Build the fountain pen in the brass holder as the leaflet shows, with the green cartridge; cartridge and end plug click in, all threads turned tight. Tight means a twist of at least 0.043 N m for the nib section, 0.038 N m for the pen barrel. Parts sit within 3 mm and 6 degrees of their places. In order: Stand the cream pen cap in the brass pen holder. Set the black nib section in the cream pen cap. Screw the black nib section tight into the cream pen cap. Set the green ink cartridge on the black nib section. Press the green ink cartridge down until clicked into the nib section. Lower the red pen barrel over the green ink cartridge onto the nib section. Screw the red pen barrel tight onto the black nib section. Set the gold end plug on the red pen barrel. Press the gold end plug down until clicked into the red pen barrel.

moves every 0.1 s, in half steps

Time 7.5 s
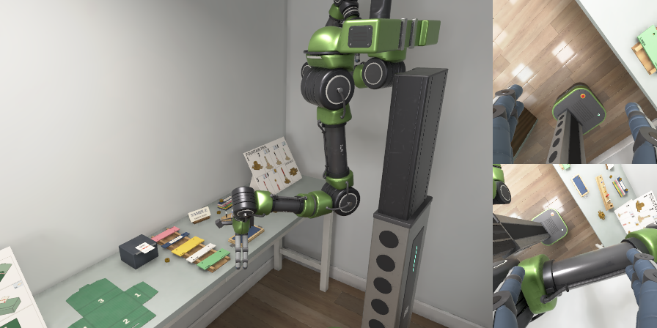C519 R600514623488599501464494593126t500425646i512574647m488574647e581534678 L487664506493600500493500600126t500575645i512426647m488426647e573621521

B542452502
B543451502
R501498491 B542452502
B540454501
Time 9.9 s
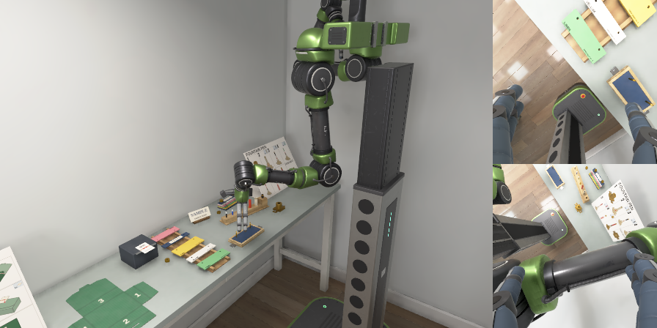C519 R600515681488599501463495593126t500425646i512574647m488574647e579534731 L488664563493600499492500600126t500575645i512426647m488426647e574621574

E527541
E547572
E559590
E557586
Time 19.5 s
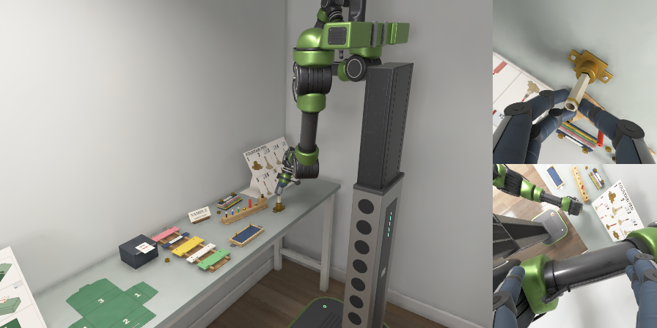C519 R600515681488599500463495593126t500425646i512574647m488574647e579534731 L538692679475589539471531410004t500511645i512485647m488496645e557620588

L500518497
L500524497
L500530497
L500536497
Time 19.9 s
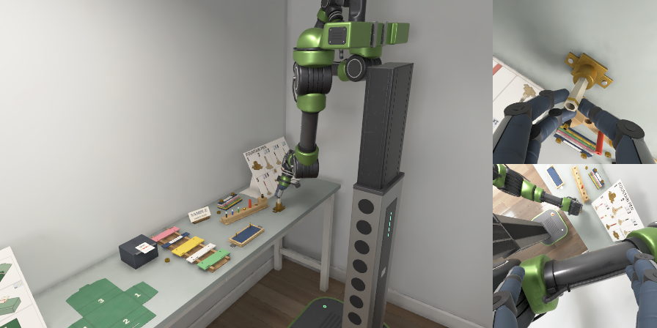C519 R600515681488599500463495593126t500425646i512574647m488574647e579534731 L538696679475589539471531410004t500511645i512485647m488496645e557620589

L500532497
L500524497
hold
hold
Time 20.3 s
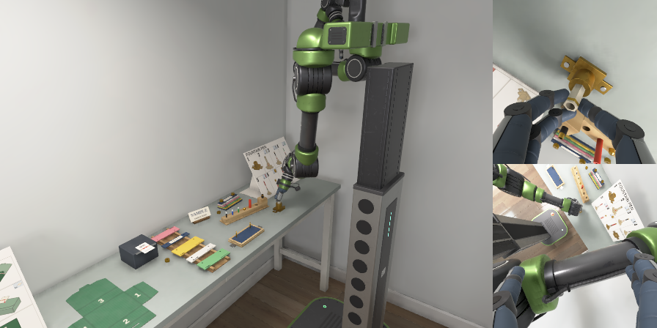C519 R600515681488599500463495593126t500425646i512574647m488574647e579534731 L538700679475589539471531410004t500511645i512485647m488496645e557620590

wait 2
Lt500498500i500503499
Lt500501500i500501500
Lt500502500i500498500m500498500
Lt500503500i500497500m500497500
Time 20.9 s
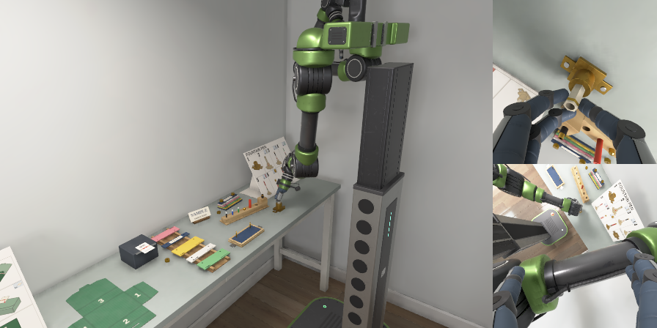C519 R600515681488599500463495593126t500425646i512574647m488574647e579534731 L538700679475589539471531410007t500513645i512483647m488495645e557620590

Lt500504500i500496500m500495500
Lt500504500i500496500m500490501
Lt500504500i500499500m500490501
Li500502500
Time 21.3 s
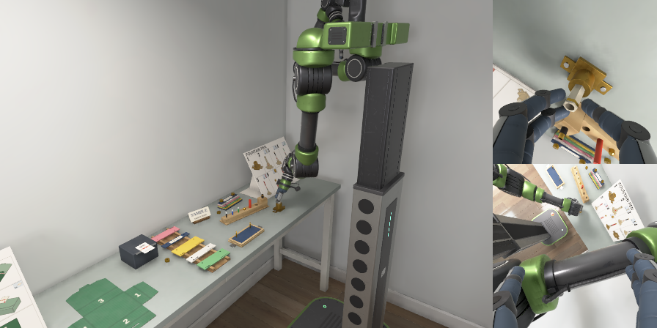C519 R600515681488599500463495593126t500425646i512574647m488574647e579534731 L538700679475589539471531410016t500517645i512480647m488487646e557620590

L500484497
L499462498
L494448502502482490500m500499500
L482448507504452476500
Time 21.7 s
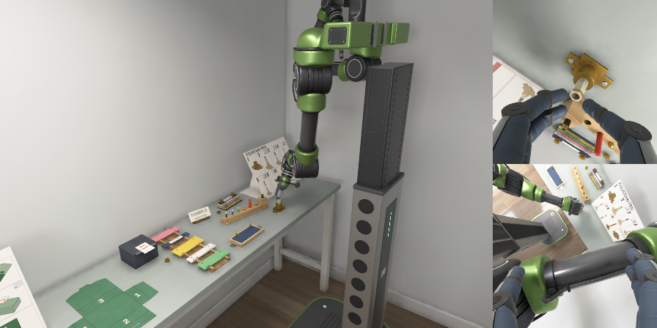C519 R600515681488599500463495593126t500425646i512574647m488574647e579534731 L537695679475589538476532409019t500518645i512482647m488483646e557620589

L472462513505420462500
L466478518505400452500
L462490521503390451500
L461494519502386452500
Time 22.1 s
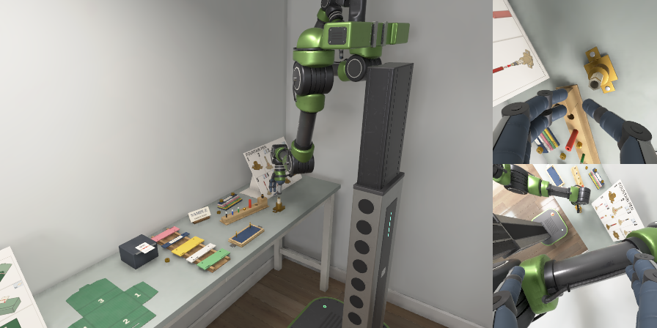C519 R600515681488599500463495593126t500425646i512574647m488574647e579534731 L532691682480594528535534412019t500518645i512482647m488483646e553618597

L461496519500384456500
L463496518498382460500
L463498518496380464500
L463498518495378468500
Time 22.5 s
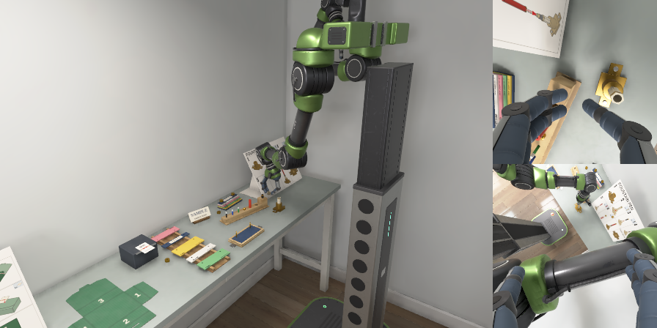C519 R600515681488599501463495593126t500425646i512574647m488574647e579534731 L526691686487598516587519454019t500518645i512482647m488483646e546615604

L464498519493376472500
L464498519490376475500
L466498518489382480500
L469498515489392483500
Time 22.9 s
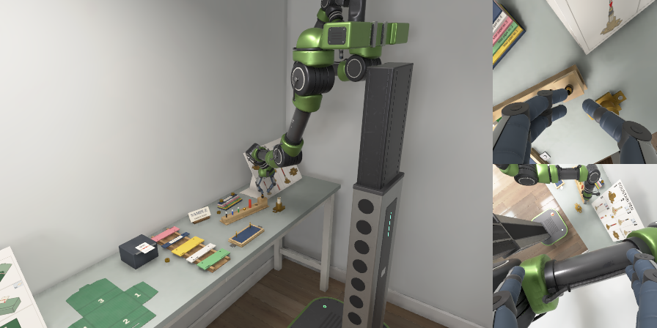C519 R600515681488599500463495593126t500425646i512574647m488574647e579534731 L520691689493600503598506519019t500518645i512482647m488483646e541613607

L477498513491416489500
L488498507495448494500
L496498501
hold
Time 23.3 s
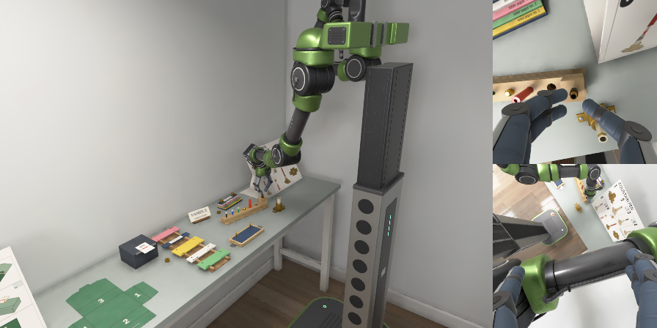C519 R600515681488599500463495593126t500425646i512574647m488574647e579534731 L518691690497600498588504547019t500518645i512482647m488483646e539612607

hold
hold
L500516497500500500500
L500530497
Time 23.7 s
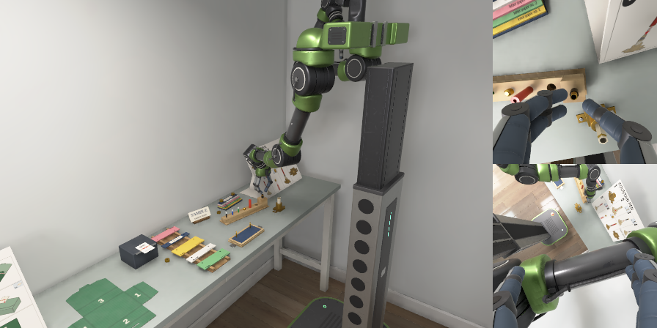C519 R600515681488599501463495593126t500425646i512574647m488574647e579534731 L518693690497600498588504547019t500518645i512482647m488483646e539612607

L502536499
L502530499
L500522497
L500516497
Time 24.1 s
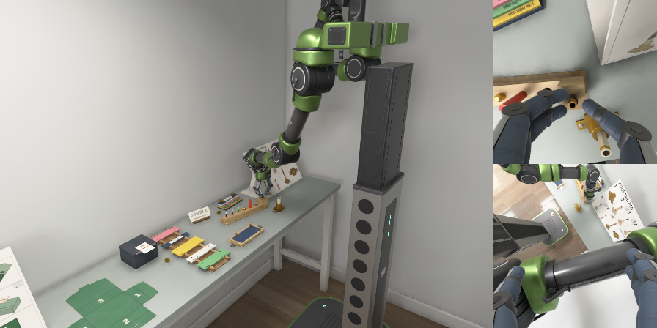C519 R600515681488599500463495593126t500425646i512574647m488574647e579534731 L518698690497600498588504547019t500518645i512482647m488483646e538611609

hold
hold
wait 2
Lt500496500i500506500m500504500
hold
